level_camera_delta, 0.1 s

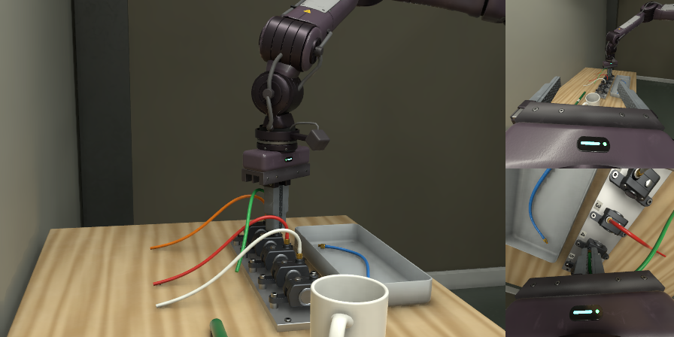R 40 265 930, 0 100 0, -69 0 -72, 6. L 237 14 411, -60 7 80, 80 16 58, 110. Base. Camera 333, 0 19 98, 100 -1 0

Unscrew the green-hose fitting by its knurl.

R500499500499496500538 L500500500500500500500 B500500500
